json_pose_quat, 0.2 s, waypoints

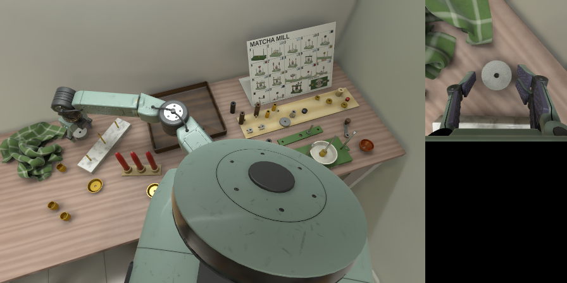R 508 680 32, 9 28 -96, 95 -32 0, 74. Base. Camera 10 53 941, 50 8 -86, 14 -99 -1
{"arm": {"position": [0.508, 0.680, 0.032], "rotation": [0.087, -0.802, -0.579, -0.120], "gripper": 0.074}, "base": [0.000, 0.000, 0.000]}

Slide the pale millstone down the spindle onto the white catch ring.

{"arm": {"position": [0.509, 0.679, 0.029]}}
